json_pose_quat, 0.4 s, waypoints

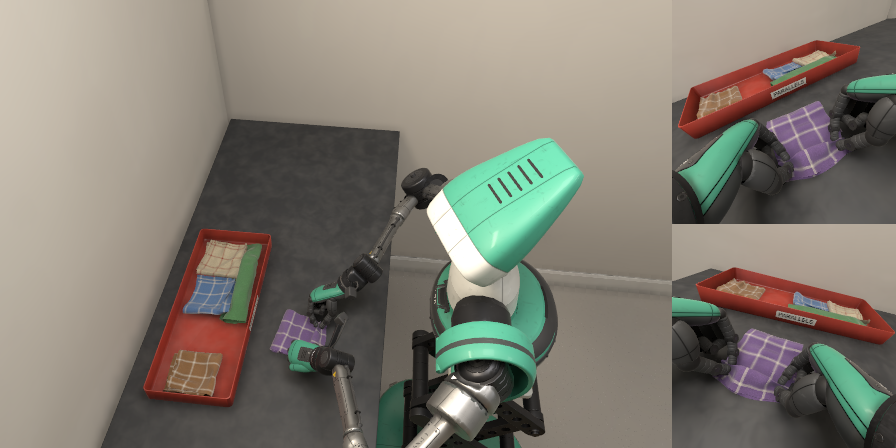R 405 -67 864, 8 41 -91, 99 -17 1, 0, tips 16 39 122, 17 55 123, 7 44 67, -10 40 59, -21 39 53. L 420 27 865, -6 -40 -91, -99 17 -1, 0, tips 16 -39 121, 17 -55 122, 6 -44 67, -10 -40 59, -21 -40 54. Base. Camera 254 805 2229, 8 -67 -74, -99 -12 0
{"right": {"position": [0.405, -0.067, 0.864], "rotation": [0.132, -0.745, -0.632, -0.167], "gripper": 0.000, "thumb": [0.016, 0.039, 0.122], "index": [0.017, 0.055, 0.123], "middle": [0.007, 0.044, 0.067], "ring": [-0.010, 0.040, 0.059], "little": [-0.021, 0.039, 0.053]}, "left": {"position": [0.420, 0.027, 0.865], "rotation": [0.157, 0.629, -0.749, 0.137], "gripper": 0.000, "thumb": [0.016, -0.039, 0.121], "index": [0.017, -0.055, 0.122], "middle": [0.006, -0.044, 0.067], "ring": [-0.010, -0.040, 0.059], "little": [-0.021, -0.040, 0.054]}, "base": [0.000, 0.000, 0.000]}

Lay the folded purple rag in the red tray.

{"right": {"position": [0.401, -0.066, 0.861], "rotation": [0.132, -0.746, -0.632, -0.165], "thumb": [0.015, 0.036, 0.123], "index": [0.016, 0.059, 0.124], "middle": [0.007, 0.044, 0.074], "ring": [-0.010, 0.040, 0.066], "little": [-0.021, 0.039, 0.059]}, "left": {"position": [0.417, 0.028, 0.863], "rotation": [0.157, 0.629, -0.749, 0.136], "thumb": [0.016, -0.044, 0.121], "index": [0.017, -0.050, 0.122], "middle": [0.007, -0.045, 0.063], "ring": [-0.011, -0.042, 0.057], "little": [-0.021, -0.041, 0.052]}}
